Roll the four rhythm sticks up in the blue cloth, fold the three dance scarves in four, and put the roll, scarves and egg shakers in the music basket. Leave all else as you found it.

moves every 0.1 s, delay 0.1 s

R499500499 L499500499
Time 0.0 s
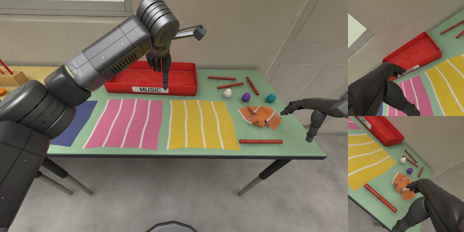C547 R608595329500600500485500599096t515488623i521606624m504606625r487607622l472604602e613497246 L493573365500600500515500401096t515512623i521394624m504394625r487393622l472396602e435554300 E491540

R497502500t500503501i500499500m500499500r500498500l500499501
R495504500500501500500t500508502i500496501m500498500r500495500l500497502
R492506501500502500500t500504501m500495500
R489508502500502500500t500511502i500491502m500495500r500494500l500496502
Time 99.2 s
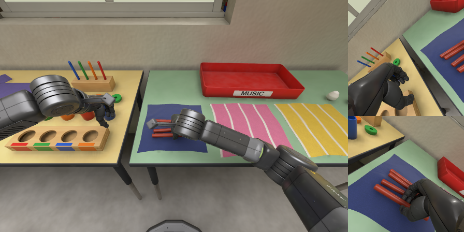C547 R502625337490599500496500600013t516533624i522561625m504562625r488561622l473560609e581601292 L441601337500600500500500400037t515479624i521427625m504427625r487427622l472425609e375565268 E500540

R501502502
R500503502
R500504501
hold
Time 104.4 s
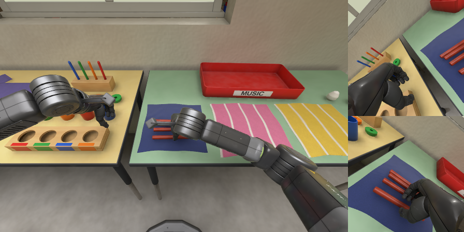C547 R502622336490599500496500600024t515528624i522566625m504567625r488567622l473566609e581600292 L441601337500600500500500400037t515479624i521427625m504427625r487427622l472425609e375565268 E500540

R501488499 L504501498
R502491499500499500500t500498500i499502500m500501500r500501500l500502500 L506502497500501499500
R504495498500497501500 L508502497500504498500
R507498497500495501500m500502500 L512504495500506497500i500501500m500501500
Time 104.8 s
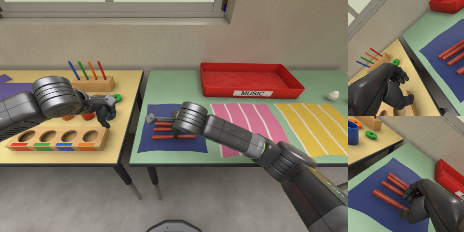C547 R502617336490599500494500600027t515526624i521568625m504568625r488569622l473571609e581598294 L443602336501600500498500400037t515479624i521427625m504427625r487427622l472425609e376565269 E500540

R511499494499494501500t500499500i500501500 L517507494499507497500
R517499493499493501500t500499500i500501500r500501500l500501500 L523511491499507496500t500498500r500501500l500501500
R521500491500493502500 L529513490500507496500t500499500
R525500490500494501500t500498500i500501500m500501500r500502500l500502500 L534515488500507496500t500498500i500501500
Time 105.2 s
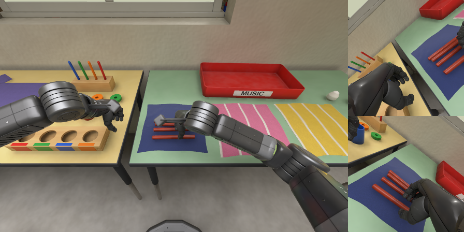C547 R507617333488599498486500599029t515525624i521569625m504569625r488569622l473571609e586598292 L450605334506600499489499401035t515478624i521428625m504428625r487427622l472425609e376567270 E500540

R528500488500494501500l500501500 L538517487500507496500t500500501
R529500487499494501500i500501500m500501500l500501500e535493481 L539519485499506496500t500498500
R530500487499495501500m500501500 L539518485499506497500t500501500m500501500
R527500489500495501500i500501500l500501500 L535516487500505497500
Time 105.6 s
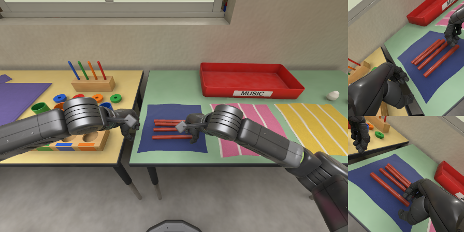C547 R518617329487599497478500598032t515523624i521570625m504570625r488571622l473573609e599597285 L465612329511599497480499402033t515477625i521429625m504428625r487428622l472426609e381572275 E500540

R522501491500496501500 L529514489500504498500t500501500e513511513
R514501493 L519510493500503498500e509505509
R507500496 L510505496
hold
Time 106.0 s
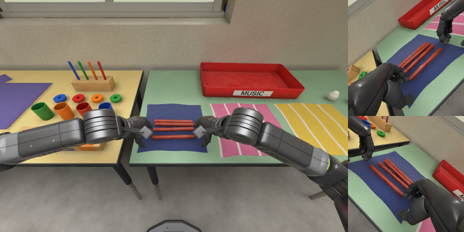C547 R526616325486599496474500596032t515523624i521571625m504571625r488571622l473573609e609595277 L476616325514599497475500403034t515478624i521429625m504429625r487428622l472426609e387576281 E500540

hold
R500501500
hold
R500501500500499500500
R501503500500500500500 L499503501
R502506501500502499500 L497506502500498501500
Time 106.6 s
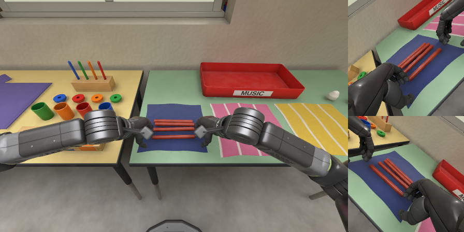C547 R526616326486599496473500596032t515523624i521571625m504571625r488571622l473573609e610595277 L476616325514599497475500403034t515478624i521429625m504429625r487428622l472426609e387576281 E500540

R503510501500504498500 L496510503500496502500
R504513502501505497500 L496513503501495503500
R504515502501505498500 L497514502501495502500
R503513501501504498500 L497513501500496502500
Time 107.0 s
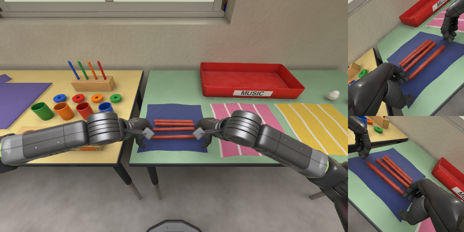C547 R527620326488599497478500597032t515523624i521571625m504571626r488571622l473573609e609596277 L474620326512599497479500402034t515478624i521429625m504429625r487428622l472426609e387578281 E500540

R501511500 L498511500500497501500
R501510500 L498510499
R501508499 L499508499
R501505500 L499506500
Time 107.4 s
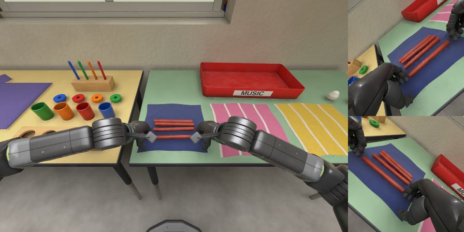C547 R528624327490599498481500598032t515523624i521571625m504571625r488571622l473573609e609598276 L473624327510599498484500401034t515478624i521429625m504429625r487428622l472426609e388580280 E500540

R500503500
hold
hold
hold
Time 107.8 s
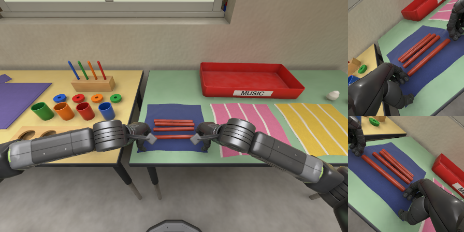C547 R528626327490599498481500598032t515523624i521571625m504571626r488571622l473573609e609598275 L473626327510599498484500401034t515478624i521429625m504429625r487428622l472426609e388581280 E500540

R500501499 L500501499
R500502499 L500502499
R500503499 L500503499
R500504499 L501504500
R500504499 L501504500
R499504500 L501504499
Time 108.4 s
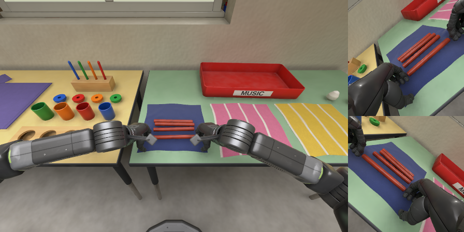C547 R528627327490599498481500598032t515523624i521571625m504571625r488571622l473573609e609599275 L473627327510599498484500401034t515478624i521429625m504429625r487428622l472426609e388582280 E500540

R499505499 L500504499
L500504499
R500504499t501503500i500499500r500496500l500496500 Lt500496500i500501500r500505500l500505500
Rt501510498i500495499m500498500r500495500l500494500 Lt501486497i500506499m500502500r500506500l500506500
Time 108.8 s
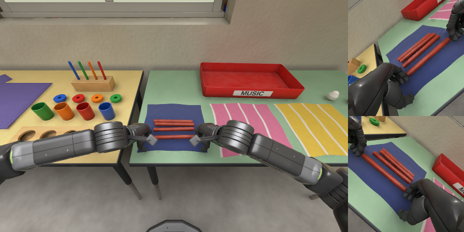C547 R528627327490599499481499598032t515523624i521571625m504570625r488571622l473573609e609599275 L473627327510599499484500401033t515478624i521429625m504430624r487428622l472426609e388582280 E500540

Rt502518495i500492498m500496499 Lt502477494i500511498m500505499
Rt502518495i500491498m500495499r500497499 Lt502478493i500512497m500506499r500503500l500503500
Rt502518494i500490498m500494499r500497500l500498500 Lt502483494i500510497m500506499r500503500l500503500
Rl500498500 Lt499515505i500495502m500499502r500499500l500499500
